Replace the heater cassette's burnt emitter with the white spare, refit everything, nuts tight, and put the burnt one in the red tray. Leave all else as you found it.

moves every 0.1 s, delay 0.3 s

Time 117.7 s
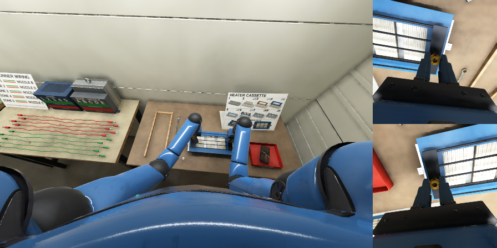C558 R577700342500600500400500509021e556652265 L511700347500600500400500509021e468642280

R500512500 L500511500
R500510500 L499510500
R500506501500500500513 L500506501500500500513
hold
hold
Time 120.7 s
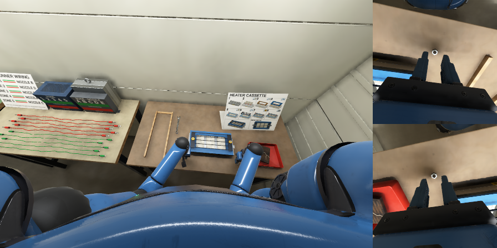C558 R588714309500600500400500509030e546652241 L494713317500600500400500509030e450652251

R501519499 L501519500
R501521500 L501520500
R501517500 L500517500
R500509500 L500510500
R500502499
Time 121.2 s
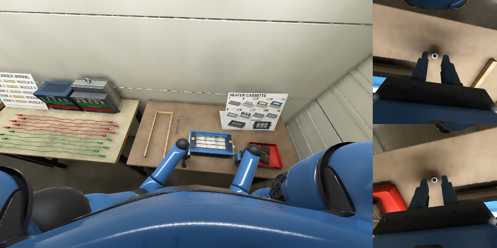C558 R589719309500600500400500509030e546652241 L494719317500600500400500509030e450652251

hold
R500500500500500500476 L500500499500500500476
hold
L500500500
hold
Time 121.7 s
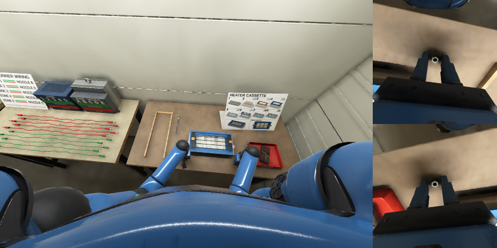C558 R589723309500600500400500509030e547652242 L494722318500600500400500509030e450652252

hold
hold
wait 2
R500493500 L500493500
R500486500500498500500 L500486500500498500500
R500480500500487500500 L500480500500488500500
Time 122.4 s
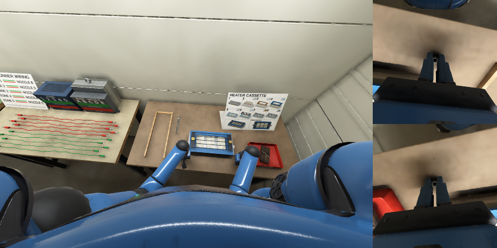C558 R589723309500600500400500509012e547652242 L494722317500600500400500509012e450652252

R500475500500474500500 L500475500500476500500
R499471502500464500500 L501471502500469500500
R497470506500459500500 L503470506500465500500
R495472513500456500500 L506472512499461500500
R494475519499453500500 L510475517499458500500
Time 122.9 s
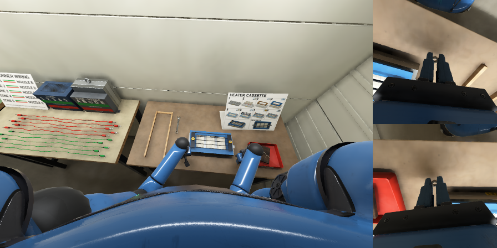C558 R589713309500600500402500482012e546652241 L494712318500600500401500484012e450652251

R492481524499451500500 L513481522500456500500
R491487527500449500500 L515487525500455500500
R490492529500449501500 L515491526500455500500
R489494530500449501500 L515494527500455500500
R489495530501450500500 L516496528500455500500
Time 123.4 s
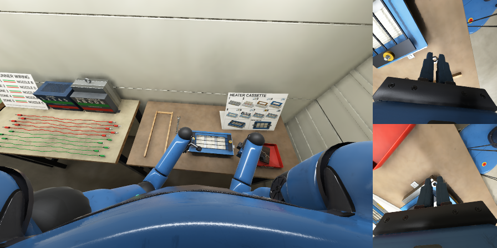C558 R585699318501600500452500412012e550653246 L499699326500600500441500419012e455651259

R489496530501451500500 L516496528501456500500
R490496527500454500500 L514496525501459500500
R492497523500458500500 L512496521501463500500
R494499517500463501500 L509499515500467500500
R496502511500468501500 L506502510500472499500
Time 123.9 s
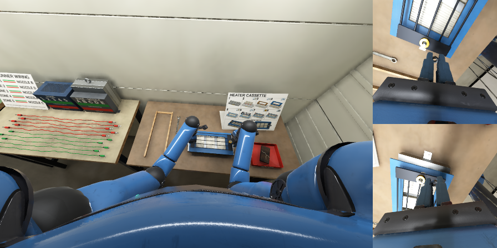C558 R579696335500600500544500410012e555652259 L508697341500600500522500402012e464645273

R498505504501481500500 L503505504501483499500
R499506501 L501506500
R500507499 L500507499
R500507499 L499506500
L500504500
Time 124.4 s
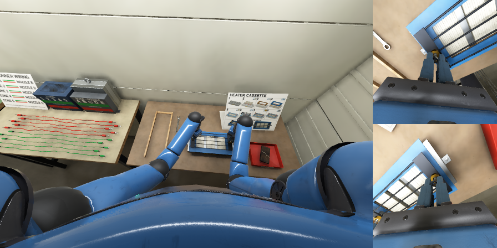C558 R577698341500600500584500446012e556651265 L511698347500600500565500424012e468641280

hold
hold
hold
R500501500500524500500 L499500500500524500500
R500502500500548500500 L499502500500548500500
R500502500500557500500 L499503500500557501500
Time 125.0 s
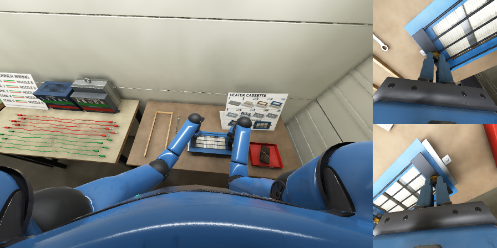C558 R577700341500600500584500446012e556652265 L511700347500600500564500423012e468642280

R500502501500558500500 L499502500500557501500
R500501501500557500500 L499501500500557500500
R500501501500557500500 L499501501500558500500
R500501501500557500500 L499501501500558501500
R500501501500558500500 L499501501500557501500
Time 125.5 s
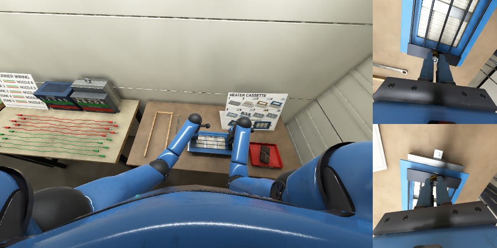C558 R577701341500600500520500402012e556652265 L511701347500600500490500400012e468642280

R500501501500558500500 L499501501500557500500
R500501501500557500500 L499501501500558500500
R500501501500557500500 L499501501500558500500
R500501501500558500500 L499501501500557500500
R499501501500558500500 L499501501500557500500
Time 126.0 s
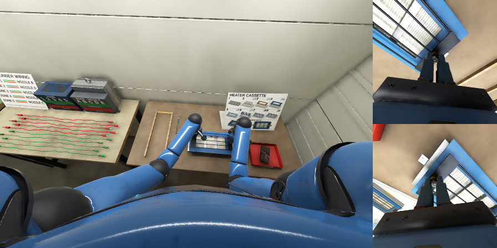C558 R577701342500600500422500437012e556652265 L511701347500600500407500463012e468642280

R499501501500557500500 L500501501500557500500
R499501501500557500500 L500501501500558500500
R499501501500558500500 L500501501501558500500
R499501501500558500500 L500501501501557500500
R499501501501557500500 L500501501500557500500
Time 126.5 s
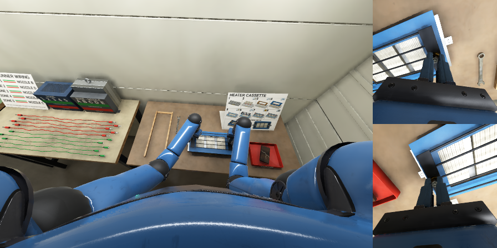C558 R577701342500600500409500541012e556652265 L511701347500600499425501566012e468642281

R499501501501557500500 L500501501500558500500
R499501501500558501500 L500501501500558500500
R499501501500557501500 L500501500500557500500
R499501501501557500500 L500501500500558500500
R499501501501558500500 L500501500500558500500
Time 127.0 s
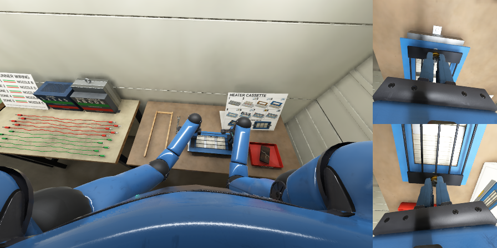C558 R577701342501600500495500600012e556652265 L511701348500600500524500597012e468642280

R499501501500558500510 L500501500500558500510
R499501501500557500508 L500501500500557500508
R499501501500549500500 L500501500500549500500
R499500501501509500500 L499500500500509500500
R499500501501466500500 L500499501500466500500
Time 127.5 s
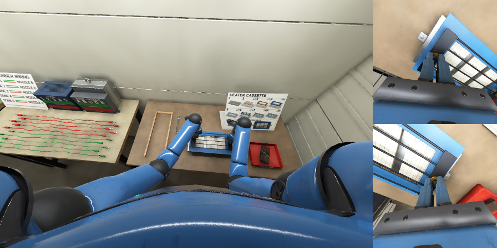C558 R577701341500600500586500550012e556652265 L511701348500600500597500522012e468641280

R500499500500446500500 L500499500500446500500
R500499500500442500500 L500499500500442500500
R500500500500442500500 L500499500500442500500
R500500499500442500500 L500499500500442500500
R500500500500442500500 L500500499500442500500
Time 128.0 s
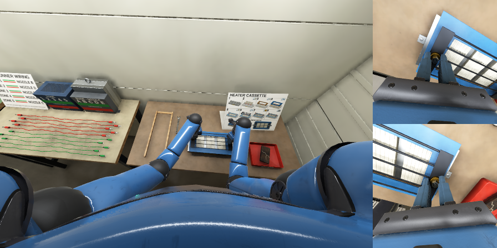C558 R577701341500600500583500556020e556652264 L511701347500600500596500529020e468641280

R500500500500443500500 L500500500500443500500
R500499500500442500500 L500500500500442500500
R500499500500442500500 L500499500500442500500
R500500500500442500500 L500500500500442500500
R500500499500442500500 L500500500500443500500
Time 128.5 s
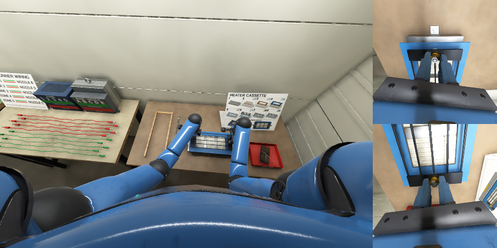C558 R577701341500600500488500599020e556652265 L511701347500600500518500598020e468642280

R500500499500443500500 L500500500500443500500
R500500500500443499500 L500499499500442500500
R500500500500442499500 L500499499500442500500
R500500500500442500500 L500500500500442500500
R500500500500442500500 L500500500500442500500
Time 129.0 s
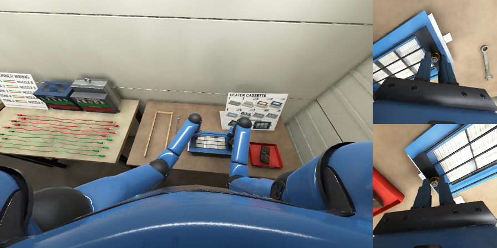C558 R577701341499600500406499534020e556652265 L511701347500600500420500561020e468642280

R500499500500442500500 L500500500500442500500
R500499500500443500500 L500500500500443500500
R500500500500443500500 L500500500500443500500
R500500499500442499500 L500500500500442500500
R500499500500442499500 L499499500500442500500
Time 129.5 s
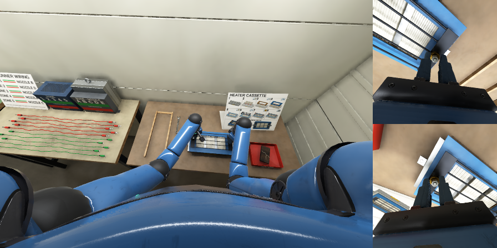C558 R577701341500600500427500431020e556652265 L511701347500600500410500456020e468641280

R500500500500442500500 L499499500500442500500
R500500500500442500486 L500500499500442500486
R500500499500442500500 L500500499501442500500
R500499500500450500500 L500500500501451500500
R500499500500491500500 L500500500500491500500
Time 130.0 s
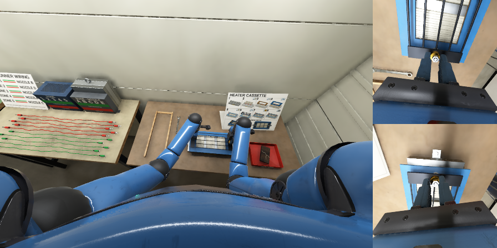C558 R577701341500600500528500404020e556652265 L511701347500600499498499400020e468641280

R499499500500535500500 L500500500500534500500
R499500500500554500500 L500500501500554500500
R499500500500558500500 L500499501500558500500
R499500500500558500500 L500499500500558500500
R499500501501558500500 L500499500500558500500
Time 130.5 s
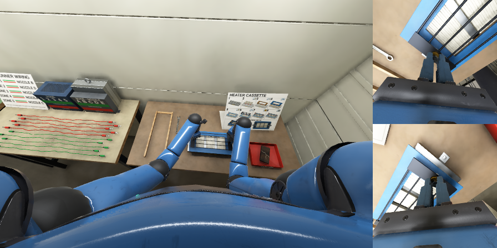C558 R577701341500600500561500421012e556652265 L511701347500600500535500406012e468642280

R499500501501558500500 L500499500500558500500
R499500501500558500500 L500500500500558500500
R499500501500558500500 L500500500500558500500
R499500501501558500500 L500500500500558500500
R499500501501558500500 L500500500500558500500
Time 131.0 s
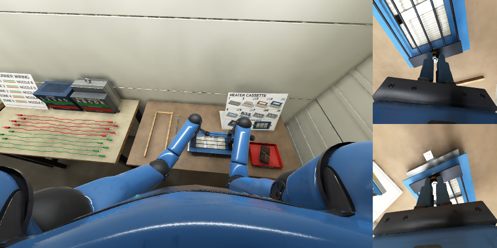C558 R577701341500600500458500409012e556652265 L511701347500600500432500426012e468642280

R499500501501558500500 L499500500500557500500
R499500502501558500500 L499499500500557500500
R499500502500558500500 L499499500500558500500
R500500501501558500500 L499499500500558500500
R500500501501558500500 L499499500500557501500
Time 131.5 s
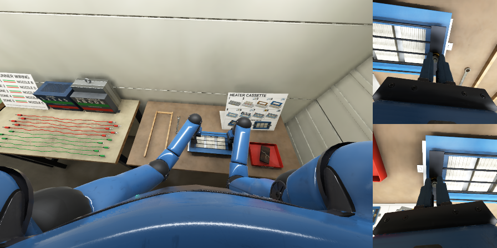C558 R577701341500600500400500496012e556652265 L511701347500600500404500527012e468642280

R500500501501559500500 L499499500500558501500
R500500501500558500500 L499499500500558500500
R500500501500558500500 L499499500500557500500
R500500501501558500500 L499499501500558501500
R500500501501557500500 L499500501500558501500
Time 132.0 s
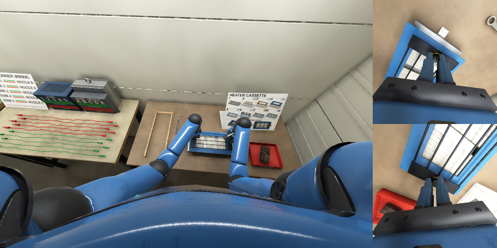C558 R577701341500600500452500588012e556652265 L511701347500600500481500598012e468642280

R500499501500557500500 L499499501500557500500
R500500501500558500500 L499499501500557500500
R500500501500558499510 L499499501501558500510
R500500500500558499508 L499499501501558500508
R500500500500553500500 L499499501500553500500
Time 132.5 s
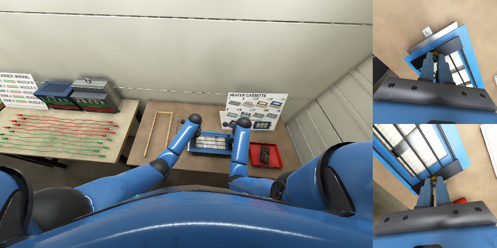C558 R577701341499600500556500583012e556652265 L511701347500600499578500562012e468641280

R500499500500533500500 L500500500500533500500
R500499500500512500500 L500500500500512500500
hold
hold
L500500499
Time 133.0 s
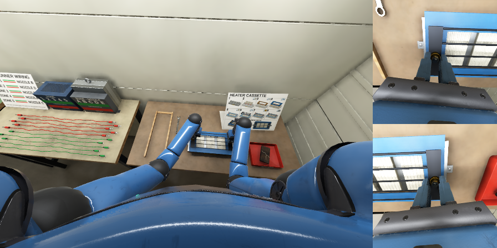C558 R577701341500600500600500503021e556652265 L511701347500600500596500473020e468642280

hold
hold
hold
R500500500500475500500 L500500500500475500500
R500500500500451500500 L500500500500451500500
R500500500500443500500 L500500500500443500500
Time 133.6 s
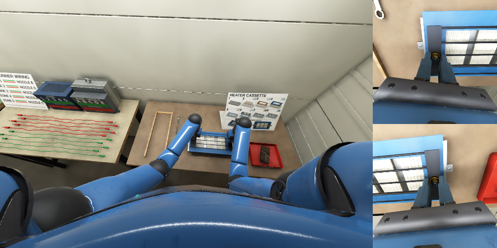C558 R577701341500600500600500501020e556652265 L511701347500600500596500471020e468642280

R500500500500443500500 L500499500500443500500
R500499500500442500500 L500499500500442500500
R499499500500442500500 L500500500500442500500
R499500500500442500500 L500500499500442500500
R500500499500443500500 L500500499500443500500
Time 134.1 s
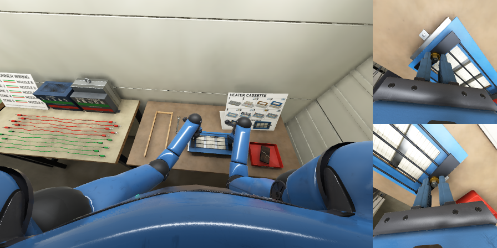C558 R577701341500600500560500580020e556652265 L511701347500600500581500558020e468642280

R500500499500442500500 L500500500500443500500
R500500500500442500500 L500500500500442500500
R500500500500442500500 L500499500500442500500
R500499500500442500500 L500499500500442500500
R500499500500443500500 L500500500500442500500
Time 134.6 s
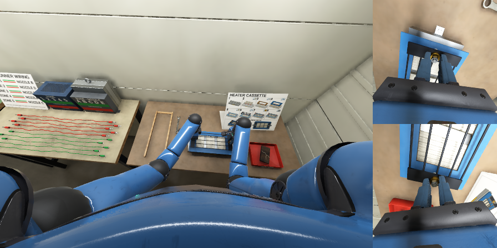C558 R577701341500600500456500590020e556652265 L511701347500600500485500599020e468642280

R500500500500443500500 L500500500500442500500
R500500500500442500500 L500500500500442500500
R500500500500442500500 L500499500500443500500
R500500499500442500500 L500499500500443500500
R500499499500443500500 L500500500500442500500
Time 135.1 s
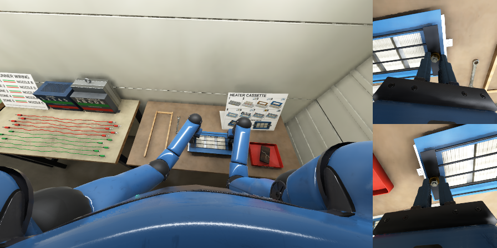C558 R577701341500600500400500502020e556652265 L511701347500600500405500531020e468642280

R500499500500443500500 L499500499500442500500
R500500500500442499500 L499500499500442499500
R500500500500442499500 L500500500500442500500
R500500500500442500500 L500500500500442500500
R500500500500442500500 L500499500500443500500
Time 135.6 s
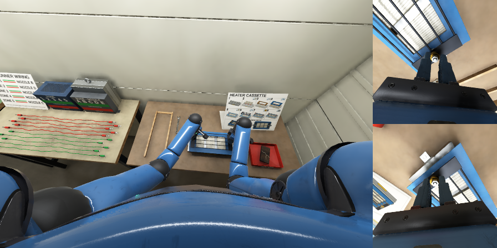C558 R577701341500600500453500412020e556652265 L511701347500600500429500430020e468641280

R500500500500442500486 L500500500500443500486
R500499500500443500500 L500499500500442500500
R500499500500451500500 L500499499500450500500
R500499499500491500500 L500500499500491500500
R499500500500534500500 L500500501501535500500
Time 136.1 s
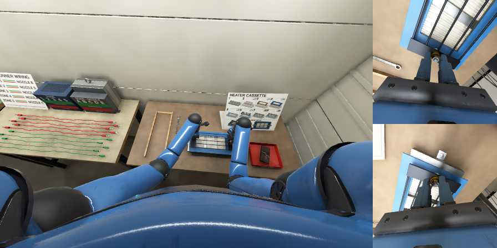C558 R577701341500600500558500418020e556652265 L511701347500600500531500405020e468641280

R499500500500554500500 L500500501500554500500
R499500501500558500500 L500500501500558500500
R499500501500558500500 L500500501500558500500
R499499501500558500500 L500500500500558500500
R499499501500558500500 L500500500500558500500
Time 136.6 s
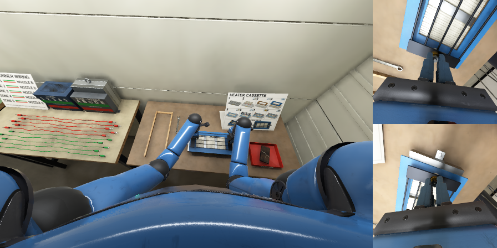C558 R577701341500600500533500405012e556652265 L511701347500600499503499400012e468642280

R499499501500558500500 L500500500500557500500
R499499501501558500500 L500500500500557500500
R499499501501558500500 L500500500500558500500
R499500501500558500500 L500500500500558500500
R499500501500559500500 L499500500500558500500
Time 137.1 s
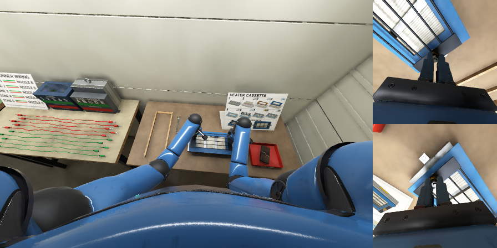C558 R577701341500600500431500428012e556652265 L511701347500600500412500452012e468642280

R499500501500558500500 L499500500500557500500
R500500501501558500500 L499500500499557500500
R500499501501558500500 L499500500500558500500
R500499501500558500500 L499500500500558500500
R500499501500558500500 L499500500500557501500
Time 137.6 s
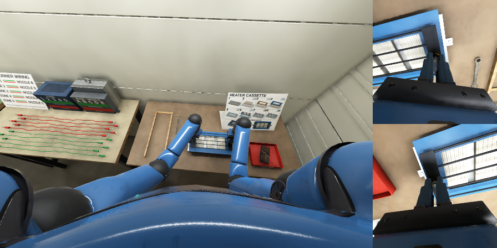C558 R577701341500600500404500529012e556652265 L511701347500600500417500556012e468642280

R500499501501558500500 L499500500500557501500
R500499501501558500500 L499500501500558500500
R500499501500557500500 L499500501500558500500
R500499501500557500500 L499500501500558500500
R500499501500558499500 L499500501501558500500
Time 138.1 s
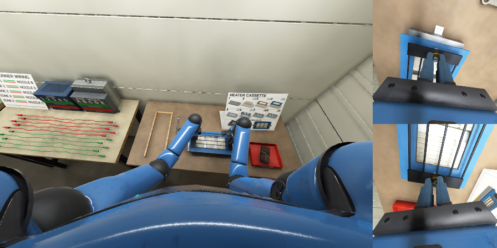C558 R577701341500600500494500600012e556652265 L511701347500600500524500597012e468642280

R500500501500558499500 L499500501501557500500
R500500501500558500510 L499500501500557500510
R500499501500558500508 L499500501500558500508
R500499501500549499500 L499500501501550500500
R500499501501508499500 L499500501501509500500
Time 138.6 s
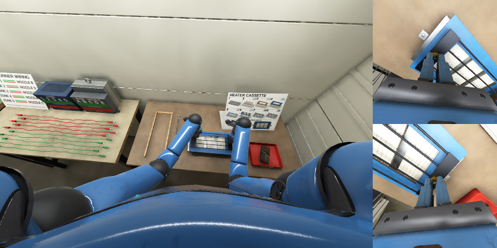C558 R577702341500600500580500560012e556652265 L511701347500600500594500533012e468642280

R500499500501466500500 L500500501500465500500
R499500499500446500500 L500500500500446500500
R499500499500442500500 L500499499500442500500
R500500499500442500500 L500499499500442500500
R500500499500442500500 L500500500500442500500
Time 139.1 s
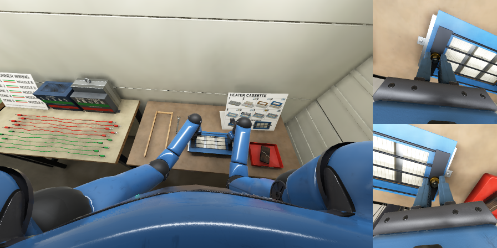C558 R577701341500600500583500556020e556652265 L511701347500600500596500529020e468641280

R500500500500442500500 L500500500500442500500
R500500500500442500500 L500500500500442500500
R500500500500443500500 L500500500500443500500
R500500500500443500500 L500500500500443500500
R500500500500442500500 L500499500500442500500
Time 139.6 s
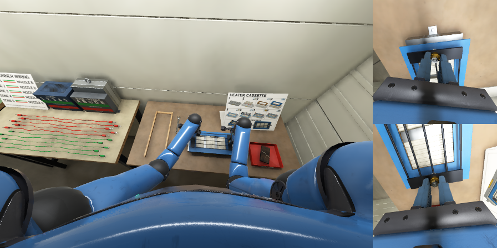C558 R577701341500600500498500600020e556652265 L511701347500600500528500596020e468642280

R500499500500442500500 L500499499500442500500
R500499500500442499500 L500500500500442500500
R500500500500442499500 L500500500500442500500
R500500499500443500500 L500499500500443500500
R500500500500443500500 L500500500500443500500
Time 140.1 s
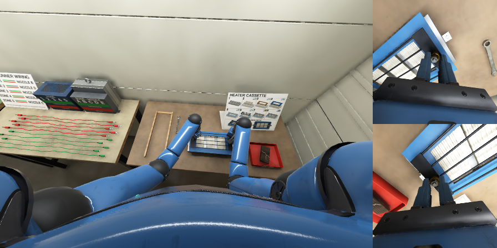C558 R577701341500600500410500544020e556652265 L511701347500600500427500569020e468642280

R500500500500442500500 L500500500500442500500
R500500500500442500500 L500499500500442500500
R500499500500442500500 L500499500500442500500
R500499500500442500500 L500500499500442500500
R500500500500442500500 L500500499500443500500
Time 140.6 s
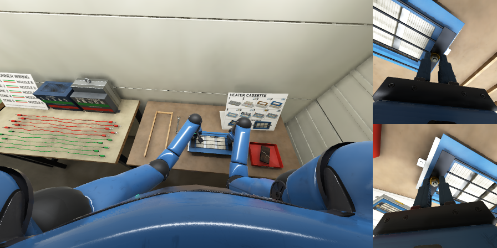C558 R577702341500600500420500440020e556652265 L511701347500600500406500466020e468641280

R500500499500443500500 L500500500500443500500
R500499499500443500500 L500500500500442500500
R500499500500442500486 L500500500501442500486
R500500500500442500500 L500499500501442500500
R500500500501446500500 L500499500500446500500
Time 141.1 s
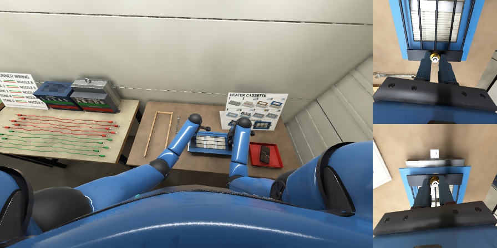C558 R577701341500600500517500401020e556652265 L511701347500600499487499401020e468641280

R500500500501467500500 L500500501500467500500
R499500500500489500500 L500500501500489500500
hold
R499500500500500500500
hold
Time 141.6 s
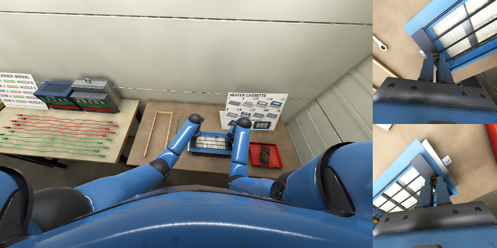C558 R577701342500600500585500447012e556652265 L511701347500600499566500425012e468641281

hold
R499500500500525500500 L500500501501524500500
R499500500500549500500 L500500501501549499500
R499500500500557500500 L500500501500558499500
R499500500500558500500 L500500501500559500500
R499500501500558500500 L500500501500558500500
